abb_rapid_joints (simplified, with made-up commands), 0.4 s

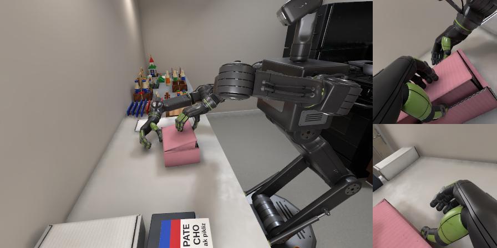R joints 67 15 -59 34 122 -62 -13, 627 -23 885, -40 75 -53, 88 47 -1, 40, tips 17 17 125, 21 72 125, 4 73 125, -12 73 122, -28 75 109. L joints 104 6 -111 112 45 -90 118, 474 -41 935, 30 3 -95, -95 -8 -30, 49, tips 16 -17 124, 21 -78 125, 4 -83 126, -13 -76 121, -28 -79 109. Torso joints 374. Base. Camera 518 688 1312, -6 -90 -44, -99 9 -5
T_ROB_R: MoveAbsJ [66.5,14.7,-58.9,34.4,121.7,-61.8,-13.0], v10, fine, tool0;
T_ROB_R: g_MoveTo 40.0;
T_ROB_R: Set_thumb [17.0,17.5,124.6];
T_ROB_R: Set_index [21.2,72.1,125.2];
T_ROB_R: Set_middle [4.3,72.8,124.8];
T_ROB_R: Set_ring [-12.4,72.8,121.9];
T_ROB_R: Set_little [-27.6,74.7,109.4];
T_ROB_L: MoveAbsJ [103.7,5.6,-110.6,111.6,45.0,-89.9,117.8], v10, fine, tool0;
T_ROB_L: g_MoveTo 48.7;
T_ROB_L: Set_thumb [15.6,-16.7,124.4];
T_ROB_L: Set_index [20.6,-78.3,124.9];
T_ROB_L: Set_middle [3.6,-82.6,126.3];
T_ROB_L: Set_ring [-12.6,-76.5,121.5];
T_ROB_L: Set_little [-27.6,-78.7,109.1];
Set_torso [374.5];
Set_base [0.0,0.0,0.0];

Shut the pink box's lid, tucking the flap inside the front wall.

T_ROB_R: MoveAbsJ [66.6,14.6,-58.9,34.0,121.7,-61.8,-13.1], v10, fine, tool0;
T_ROB_R: g_MoveTo 36.7;
T_ROB_R: Set_thumb [15.1,21.0,124.6];
T_ROB_R: Set_index [21.2,72.6,125.1];
T_ROB_R: Set_middle [4.3,73.3,125.0];
T_ROB_R: Set_ring [-12.3,73.1,121.4];
T_ROB_R: Set_little [-27.7,74.3,109.4];
T_ROB_L: MoveAbsJ [103.0,8.6,-105.1,105.1,58.6,-83.8,106.2], v80, fine, tool0;
T_ROB_L: g_MoveTo 33.3;
T_ROB_L: Set_thumb [15.3,-26.8,123.4];
T_ROB_L: Set_index [20.6,-73.5,125.0];
T_ROB_L: Set_middle [3.7,-77.5,124.4];
T_ROB_L: Set_ring [-12.6,-73.6,121.5];
T_ROB_L: Set_little [-27.6,-75.8,109.0];
Set_base [0.1,0.0,0.0];
